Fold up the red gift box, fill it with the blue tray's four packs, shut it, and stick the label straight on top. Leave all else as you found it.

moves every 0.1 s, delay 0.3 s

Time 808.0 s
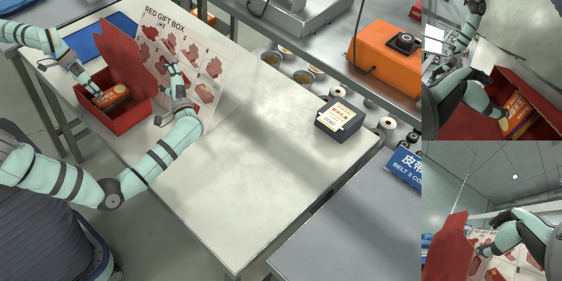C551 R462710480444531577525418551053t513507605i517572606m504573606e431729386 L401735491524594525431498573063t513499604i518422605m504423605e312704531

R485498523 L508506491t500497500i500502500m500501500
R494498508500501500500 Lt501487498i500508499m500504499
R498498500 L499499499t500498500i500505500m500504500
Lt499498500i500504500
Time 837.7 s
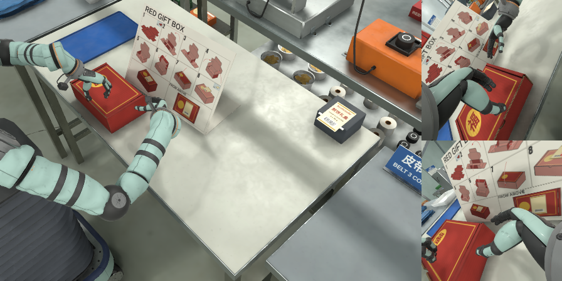C551 R444745481420537548559530575067t512507605i517586605m503588605e436723375 L405738487493600498406492466036t513487605i517438605m503438605e326717517

R514497468499509485500i500493499m500490500 L495497513500509501500t500499500i501500500m501500500
R514497468499509485500i500493499m500488500 L494496513501509501500t500496500i500503500m500501500
R515497468498509485500i500496498m500488500 L494496513501509501500t499503501i500496501m500499501
R515498469498509486500i501495499m500490500 L494496513500509501500
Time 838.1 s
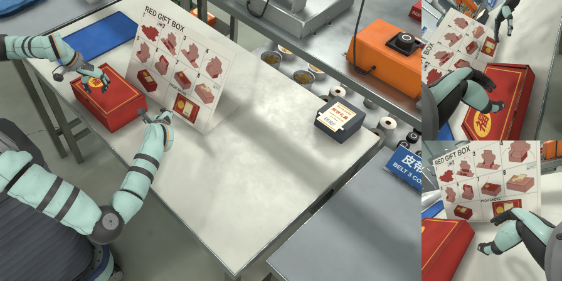C551 R451744469436553556573518566058t513513604i517582606m503585605e435719358 L403736492491600500403491478031t513484604i517440605m503440605e322715521

R514498469498509486500i500491500m500495500 L494497514500509501500m500499500
R514498469498509485500i500495500m500496500 L495497513501510501500
R515498469499509485500i500496500 L495496513501510501500t500501500
R515499469499509485500t501512498i500493499m500495499 L495496513500509501500
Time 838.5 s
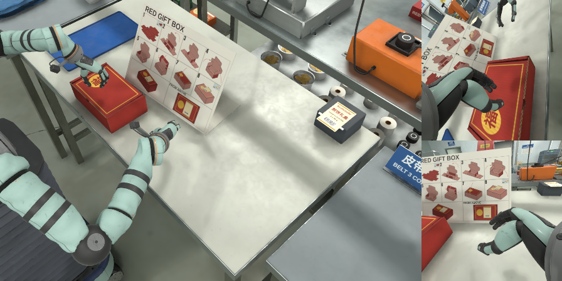C551 R459744455458566562584501555047t513513605i517574605m503571605e430717344 L401735498489599502401490492027t513480604i517441605m504440605e318713524

R515499469498509485500t500500499i500498500m500499500 L494496513500509501500
R514499469498509485500t500498500m500501500 L494496513501509501500
R514499469498509484500 L494496513501509501500
R514499470498510484500 L494496513501509501500
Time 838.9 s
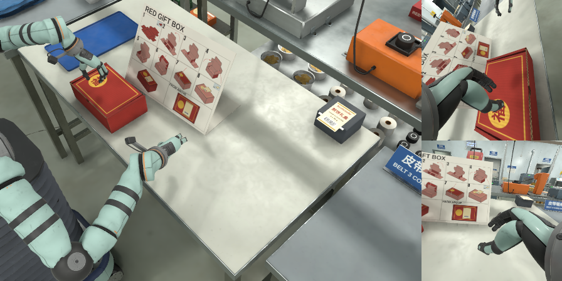C551 R468744439486575565589481542037t513515604i518565605m503565605e420719335 L399734504488599504401488508029t513482604i518439606m504439605e315711526

R515499470498510485500 L495497513501510502500
R515500470498509485500t500499500 L495497512500510502500
R515500471498509485500 L494496513500509501500
R515500471498510485500 L494496513501509501500
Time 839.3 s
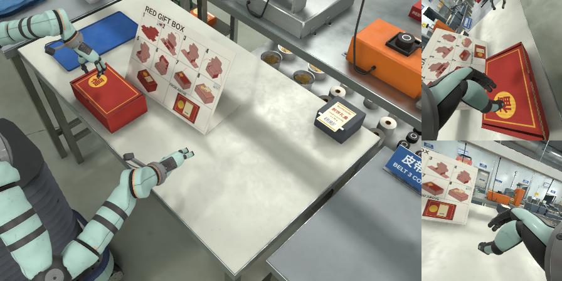C551 R476744425513577562587461530039t513514604i518565605m503566605e408724330 L397733510487599507403486522030t513482604i518439606m504439605e313709528

R515500471499510485500 L494496513501509501500
R515500470499509484500 L495496513500509501500
R516500471498509484500 L495496512500510501500
R516500471498510485500 L494496512501510501500
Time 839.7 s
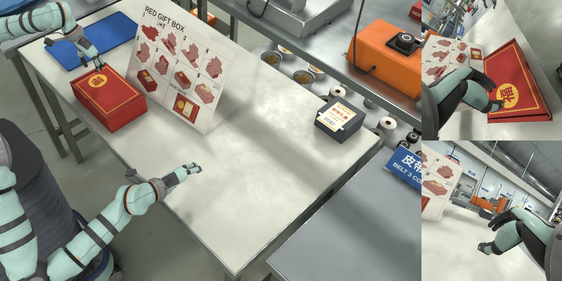C551 R484744412538573557580443520040t513513604i518565605m503566605e396730331 L395732516486599510408484536030t513482604i518439606m504439605e311707530

R516500471499510485500 L494496513501509501500e502498500
R515501471499509485500 L495496513501509501500
R515501471499509484500 L495497512501509501500
R516501471499510484500 L494497512501509502500
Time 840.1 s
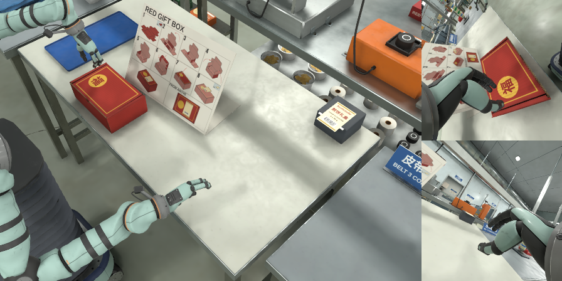C551 R492744399562563548566426511040t513513604i518565605m503566605e387737336 L393731522487598513415482549030t513482604i518439606m504439605e311705531

R515500474499509486500 L495496512500509502500
R509500484499506492500 L497497507500506501500
L498498502
hold
